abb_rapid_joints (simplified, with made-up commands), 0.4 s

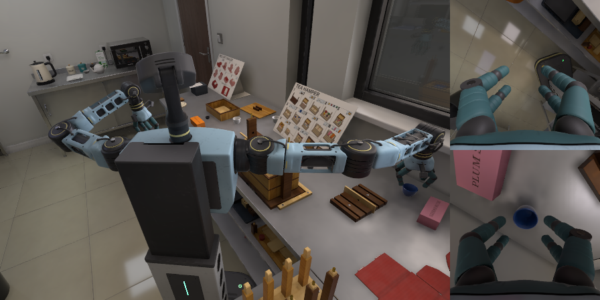R joints 104 96 -106 42 92 -76 -131, 255 -806 72, 14 -14 -98, 24 97 -10, 58, tips 18 -37 131, 19 37 131, -19 37 131, -19 -37 131. L joints 95 76 -75 118 -80 100 -66, 413 298 199, 10 -7 -99, -34 -94 4, 49, tips 19 32 131, 19 -32 131, -19 -32 131, -19 32 131. Torso joints 642. Base. Camera -573 -256 753, 82 16 -54, 14 -99 -9
T_ROB_R: MoveAbsJ [103.9,96.3,-105.7,41.7,92.4,-76.4,-131.4], v10, fine, tool0;
T_ROB_R: g_MoveTo 58.0;
T_ROB_R: Set_thumb [18.4,-37.2,130.7];
T_ROB_R: Set_index [18.6,36.9,131.0];
T_ROB_R: Set_middle [-18.6,37.0,131.3];
T_ROB_R: Set_ring [-18.6,-36.7,131.1];
T_ROB_L: MoveAbsJ [95.0,76.3,-75.1,118.2,-80.0,99.7,-66.3], v10, fine, tool0;
T_ROB_L: g_MoveTo 48.5;
T_ROB_L: Set_thumb [19.1,32.4,131.1];
T_ROB_L: Set_index [18.6,-32.3,130.6];
T_ROB_L: Set_middle [-18.6,-32.5,130.7];
T_ROB_L: Set_ring [-18.6,32.1,130.6];
Set_torso [641.8];
Set_base [0.0,0.0,0.0];

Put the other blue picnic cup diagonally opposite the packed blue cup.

T_ROB_R: MoveAbsJ [103.5,95.6,-106.7,40.3,93.3,-74.9,-132.1], v20, fine, tool0;
T_ROB_R: g_MoveTo 58.1;
T_ROB_R: Set_thumb [18.4,-37.4,130.7];
T_ROB_R: Set_index [18.6,36.6,131.3];
T_ROB_R: Set_middle [-18.6,37.3,131.3];
T_ROB_R: Set_ring [-18.6,-36.7,130.8];
T_ROB_L: g_MoveTo 48.8;
T_ROB_L: Set_thumb [19.1,32.4,131.2];
T_ROB_L: Set_index [18.6,-33.3,130.6];
T_ROB_L: Set_middle [-18.6,-32.8,130.7];
T_ROB_L: Set_ring [-18.6,33.1,130.5];
